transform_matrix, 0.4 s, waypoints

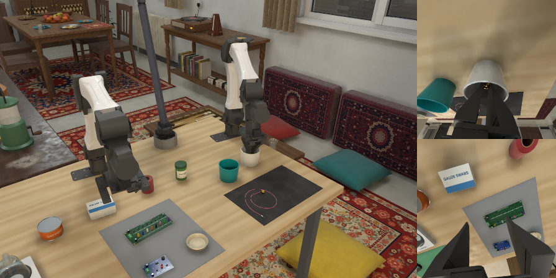R 398 -293 117, -2 2 -100, 3 100 2, 75. L 292 236 41, 26 -8 -96, 27 96 -1, 13. Camera 1204 -446 731, -77 42 -49, 48 88 0
right matrix: -0.999 0.030 -0.021 0.398 0.030 0.999 0.025 -0.293 0.022 0.024 -0.999 0.117; gripper: 0.075
left matrix: -0.927 0.270 0.261 0.292 0.257 0.963 -0.081 0.236 -0.273 -0.008 -0.962 0.041; gripper: 0.013

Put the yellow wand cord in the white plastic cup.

left matrix: -0.926 0.270 0.263 0.292 0.257 0.963 -0.081 0.236 -0.275 -0.008 -0.961 0.037; gripper: 0.009
